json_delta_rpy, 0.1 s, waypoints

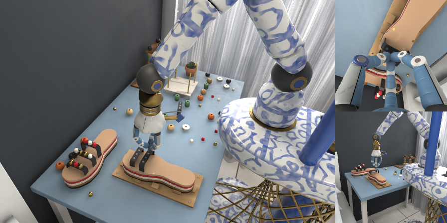R 390 288 906, 1 0 -100, -6 100 0, 0, tips 0 -9 144, 6 3 144, -7 3 144. Base. Camera 145 742 1490, 29 -70 -65, -90 -43 6

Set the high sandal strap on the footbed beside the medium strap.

{"arm": {"position": {"x": 11.9, "y": -94.1, "z": -10.0}, "rotation": {"roll": -0.3, "pitch": -0.2, "yaw": -0.6}, "grip": 0.21, "thumb": {"thumb_x": 0.0, "thumb_y": -14.0, "thumb_z": 2.0}, "index": {"index_x": 13.4, "index_y": 7.9, "index_z": 2.6}, "middle": {"middle_x": -12.6, "middle_y": 7.8, "middle_z": 2.5}}, "base": {"forward": 0.2, "left": 0.4, "turn_left": 0.0}}
